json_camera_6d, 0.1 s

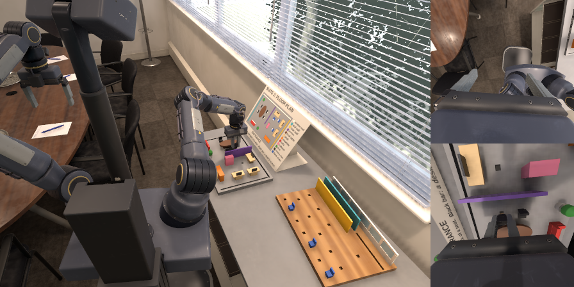R 110 8 1436, 2 79 61, -95 21 -24, 19. L -551 -139 913, 2 79 62, 100 -6 5, 110. Base. Camera 958, -2 -79 -62
{"right": {"position": [0.110, 0.008, 1.436], "rotation": [0.314, 0.579, -0.753, -0.949, 0.207, -0.238], "gripper": 0.019}, "left": {"position": [-0.551, -0.139, 0.913], "rotation": [-0.077, -0.613, 0.786, 0.997, -0.061, 0.050], "gripper": 0.110}, "base": [0.000, 0.000, 0.000]}

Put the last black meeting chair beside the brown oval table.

{"right": {"position": [0.109, 0.011, 1.440], "rotation": [0.316, 0.577, -0.753, -0.949, 0.208, -0.239], "gripper": 0.000}, "left": {"position": [-0.551, -0.139, 0.914], "rotation": [-0.077, -0.614, 0.786, 0.997, -0.061, 0.050], "gripper": 0.110}, "base": [0.000, 0.000, 0.000]}
